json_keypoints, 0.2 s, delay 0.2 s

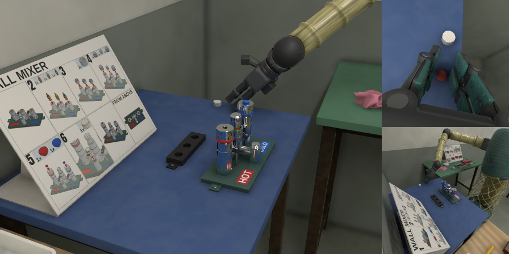R 913 -179 885, 66 3 -75, 4 -100 0, 27. Camera 335 876 1390, 52 -73 -45, -82 -58 -1
{"arm": {"points": [834.1, -183.2, 975.9, 911.9, -155.8, 885.6, 914.0, -203.1, 885.4]}}

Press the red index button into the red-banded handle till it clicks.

{"arm": {"points": [835.1, -182.7, 976.4, 912.9, -169.2, 885.4, 913.8, -189.6, 885.5]}}
